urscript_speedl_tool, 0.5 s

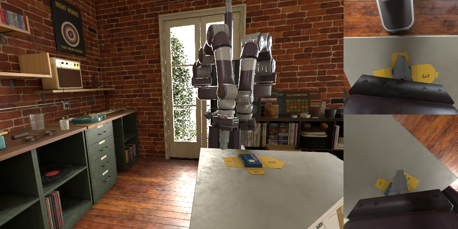R 206 256 693, -7 100 -6, -59 1 81, 0. L 350 291 837, 5 99 9, 92 0 -40, 0. Base. Camera 1211, -1 16 99, 100 4 0

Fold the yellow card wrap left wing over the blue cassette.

speedl(in_tool([-0.178, -0.094, 0.044, 0.04, -0.73, 0.37]), a=5) # right
rq_move(255) # right
speedl(in_tool([0.010, -0.004, 0.010, 0.05, -0.06, -0.55]), a=5) # left
rq_move(255) # left
set_base([0.000, 0.000, 0.000])
